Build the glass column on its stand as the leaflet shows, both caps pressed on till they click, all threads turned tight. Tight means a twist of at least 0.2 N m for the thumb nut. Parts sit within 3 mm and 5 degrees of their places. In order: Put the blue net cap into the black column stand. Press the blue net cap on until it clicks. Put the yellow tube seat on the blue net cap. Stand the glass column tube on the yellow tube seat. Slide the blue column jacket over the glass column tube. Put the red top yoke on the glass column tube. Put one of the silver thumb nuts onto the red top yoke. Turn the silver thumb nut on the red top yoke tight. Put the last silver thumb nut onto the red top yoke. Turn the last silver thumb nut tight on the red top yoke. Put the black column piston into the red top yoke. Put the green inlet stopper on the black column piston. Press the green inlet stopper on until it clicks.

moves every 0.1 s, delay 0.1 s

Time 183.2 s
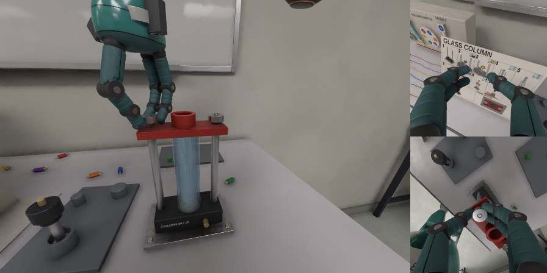C521 R479511304499600500541500591016t500483645i512513646m488518647e548455333 L367488269456553572585500552031t500525645i512476647m488477646e392451152 E458521

hold
R504498500t500512495i500493497m500490496
R504496500500495499500t500504499i500498499m500496499
R504496500500475499500t500499500i500501500m500501500
R504495500501453499500t500498500i500502500m500502500e501499500
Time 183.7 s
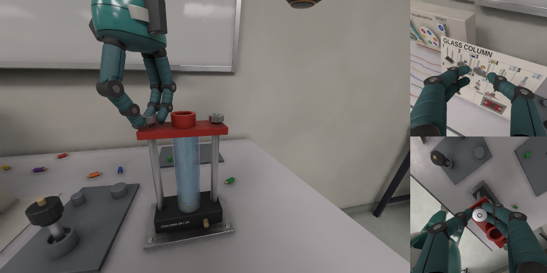C521 R479511304500600500537500593017t500481646i512514646m488518647e548455333 L367488269456553572585500552031t500525645i512476647m488477646e392451152 E458521

R503495500501442500500t500497500i500503500m500504500e501500500
R502496500500439499500t500497499i500503499m500505500e501503501
R501498500500440499500t500496499i500506499m500505500e500505501
R500500500500440500500i500506500m500503500
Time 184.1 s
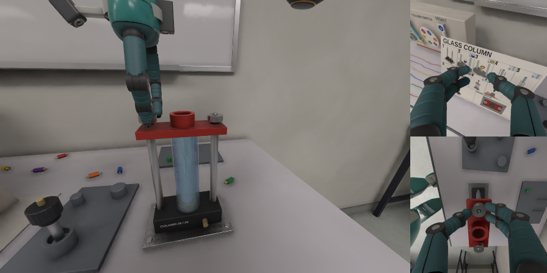C521 R480509304500600500455500589026t500478646i512520646m488521647e548456333 L367488269456553572585500552031t500525645i512476647m488477646e392451152 E458521

R500500501500440500500t500498500
R500500501501440499500i500502501
R500500501501440499500
R500500501500440500500i500499500e500502500
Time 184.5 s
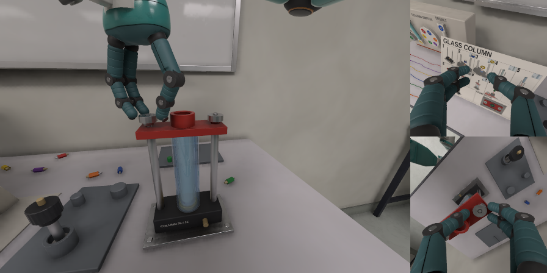C521 R480509304500600500402500522032t500475645i512524647m488524647e548459333 L367488269456553572585500552031t500525645i512476647m488477646e392451152 E458521

R500500501500441500500
R501500502501441499500
R500501501501440499500t500498501
R499500501500440500500
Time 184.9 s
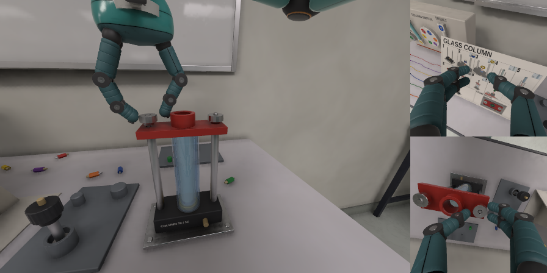C521 R480509304500600500421500439031t500476645i512524647m488524647e547460334 L367488269456553572585500552031t500525645i512476647m488477646e392451152 E458521

R499500500500440500500
R499500500501440500500
R499502500501440499500
R499503500501440499500e498503500
